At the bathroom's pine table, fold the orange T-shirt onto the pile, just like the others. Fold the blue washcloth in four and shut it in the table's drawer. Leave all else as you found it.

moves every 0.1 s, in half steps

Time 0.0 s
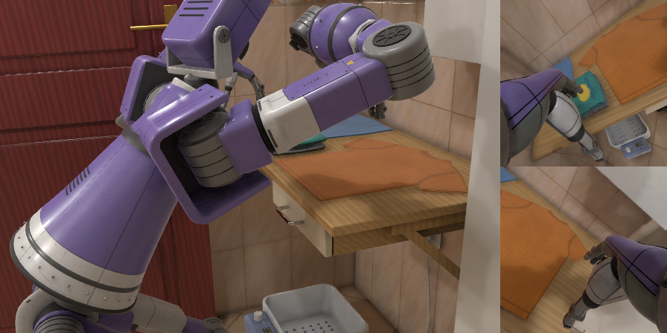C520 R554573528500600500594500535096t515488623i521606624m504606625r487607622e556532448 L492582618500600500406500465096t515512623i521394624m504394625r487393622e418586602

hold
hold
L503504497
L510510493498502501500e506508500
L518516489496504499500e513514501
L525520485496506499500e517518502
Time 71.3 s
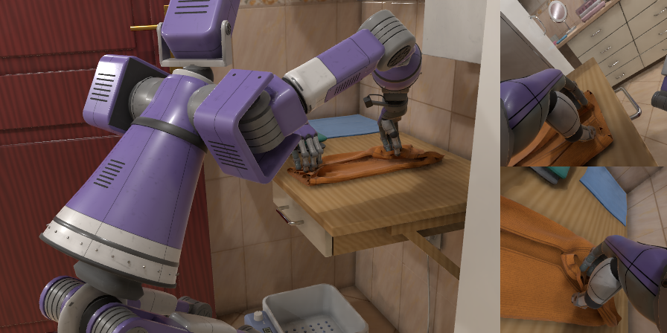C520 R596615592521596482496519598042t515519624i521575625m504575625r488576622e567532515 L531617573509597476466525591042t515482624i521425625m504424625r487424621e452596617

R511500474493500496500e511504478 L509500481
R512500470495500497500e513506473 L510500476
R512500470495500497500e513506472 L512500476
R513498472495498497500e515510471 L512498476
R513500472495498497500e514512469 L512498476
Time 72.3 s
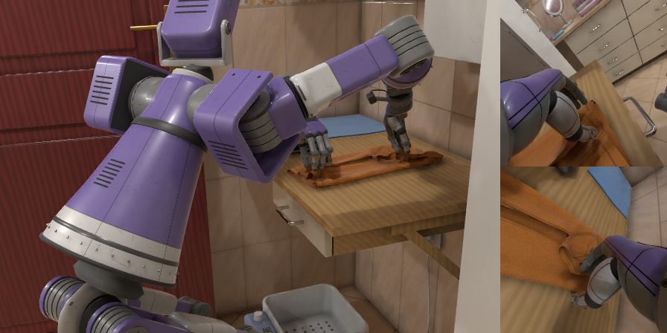C520 R598609580530593477496526597042t515518624i521576625m504575625r488576622e572533501 L535611563505599485465516593043t515482625i521424625m504424625r487424621e461592615

R489474491500498494500e504498476 L504472491516500506500
R492480494e504502484 L502480493511500503500
L501490496
R500500500500500500500
hold
R500500500
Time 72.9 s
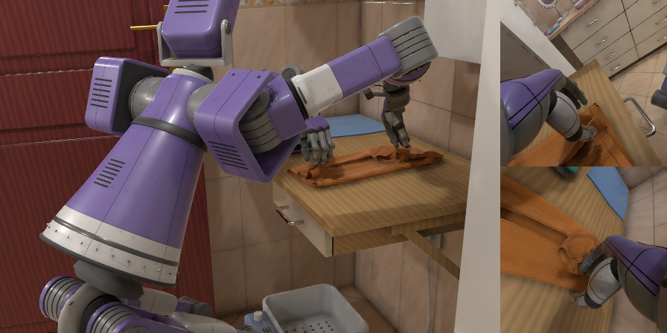C520 R597606580532592477496525597042t515518624i521576625m504575625r488576622e573533498 L535608562504600492465509593043t515482625i521424625m504424625r487424621e464587615

hold
hold
R497500503
R489502511504496505500
R475502523511490509500e503508503
R463502537519484516500e504512501
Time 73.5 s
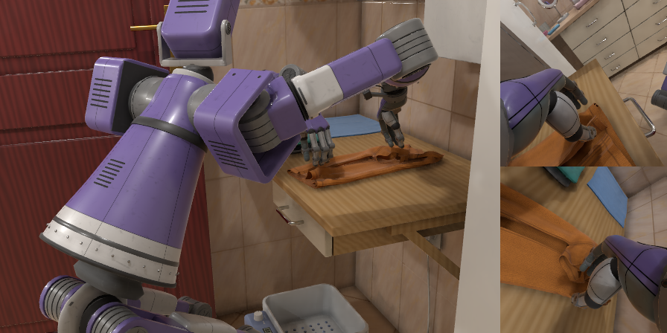C520 R594606583528594484490520598042t515518624i521576625m504575625r488576622e573534498 L535608562504600492465509593043t515482625i521424625m504424625r487424621e464587615

R448498552526480520500e505516505
R443490564534478524500e507522504
R439478573542478526500e509528504
R443466580551484525500e510532506
R455454583557490526500e510536506
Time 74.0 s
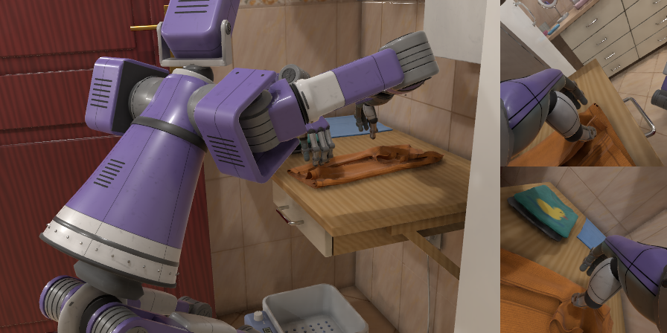C520 R578601604508597523473480594042t515518624i521576625m504575625r488576622e575540499 L535608562504600492465509593043t515482625i521424625m504424625r487424621e464587615

R471440583562500522500e511540501
R497432573561512518500e511542501
R524432564558524515500e510546497
R553444548551536513500
R576460533541546512500e509550495 Le500502500
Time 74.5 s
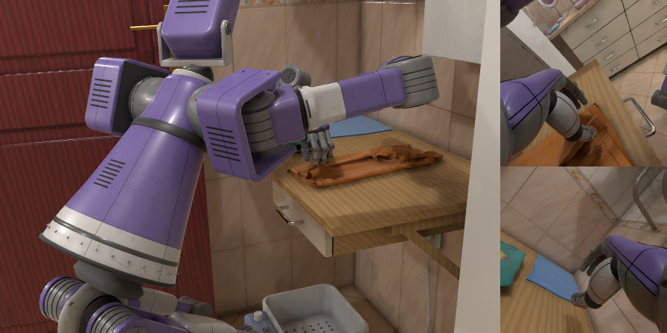C520 R583584622505575566494434575042t515518624i521576625m504575625r488576622e577550500 L535608562504600492465509593043t515482625i521424625m504424625r487424621e464587615

R591480514528554511500e507546494
R602506495513558511500e505544495 L500500500e501492502
R599532477499556511500e504542493
R585548464487550512500e503536495
R569564456479544514500e502536493
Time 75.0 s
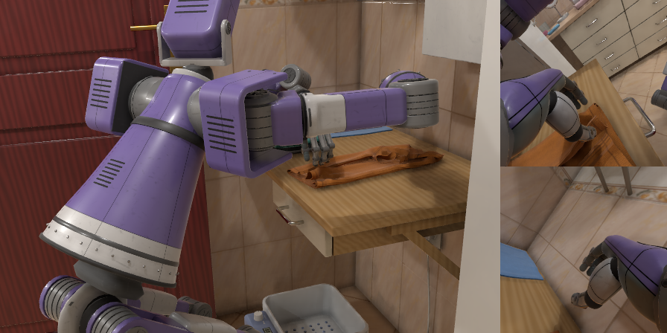C520 R607590617529576559535434567042t515518624i521576625m504575625r488576622e578560498 L535608562504600492465509593043t515482625i521424625m504424625r487424621e464586616

R551566453475536515500e502532491
R535566455473528516500e500526494
R522556459475520513500e500520494
R511546466478514512500e499514498
R506536476484508509500e499510498
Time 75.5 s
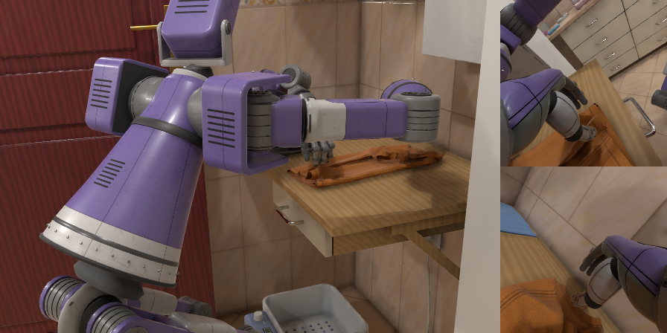C520 R614605605528589535556455569042t515518624i521576625m504575625r488576622e578567496 L536608562504600492465509593043t515482625i521424625m504424625r487424621e464586616

R503518487491504505500e500504500
hold
hold
hold
hold
R505504505 L502504501496500499500
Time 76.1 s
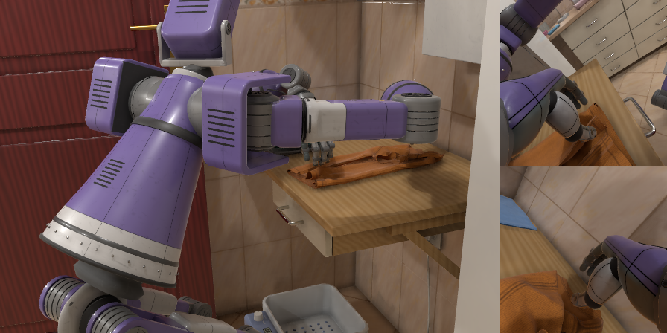C520 R615607604527591533558458570042t515518624i521576625m504575625r488576622e578567496 L535608562504600492465509593043t515482625i521424625m504424625r487424621e464586616

R512508507 L502508501493500498500
R517512508 L503512503489500497500
R519512509 L503514503489500497500
R522512511 L504516505486500495500
R524514512 L504518505484500494500
